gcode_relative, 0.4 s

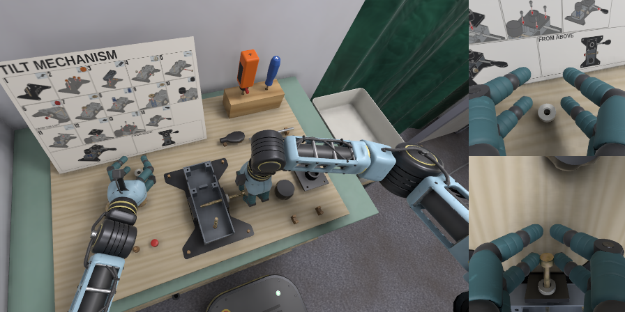R 446 -6 47, 0 0 -100, -100 0 0, 6, tips 19 -11 129, 19 11 129, -19 15 130, -19 -15 131. L 600 271 66, 90 -24 -37, -26 -97 0, 32, tips 19 24 131, 19 -24 131, -19 -24 131, -19 24 131. Base. Camera 253 182 692, 42 -25 -87, -33 -94 11

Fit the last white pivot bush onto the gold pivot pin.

T1 G91 G1 X0.0 Y0.0 Z0.0 A0.0 B0.0 C0.0 S0.0
T1 M100 (thumb) 0.0 12.5 -5.3
T1 M100 (index) 0.0 -20.0 -8.5
T1 M100 (middle) 0.0 -17.8 -8.9
T1 M100 (ring) 0.0 18.5 -8.9
T2 G91 G1 X0.0 Y0.4 Z-14.8 A0.0 B0.0 C0.0 S32.5
